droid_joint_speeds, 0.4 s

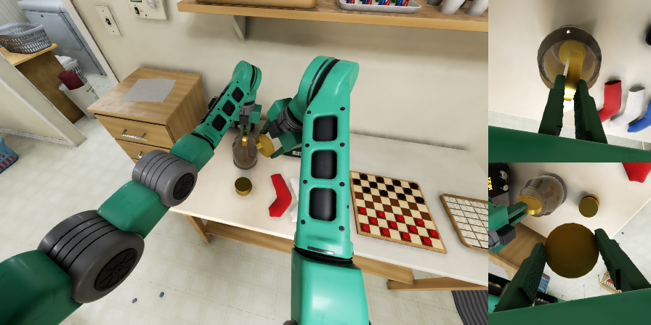R joints -34 61 29 24 158 119 20, 566 230 323, 6 41 -91, -36 -84 -40, 66. L joints 14 58 18 27 133 129 -30, 657 403 183, 0 0 -100, 52 -85 0, 14. Torso joints 424. Base. Camera 255 50 699, 45 40 -80, 67 -74 0

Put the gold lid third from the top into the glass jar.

[0.00, 0.00, 0.00, 0.00, 0.00, 0.00, 0.00, 0.45, 0.03, -0.08, -0.30, 0.12, 0.51, -0.51, 0.29, 1.00, 0.000, 0.000, 0.000, 0.000]
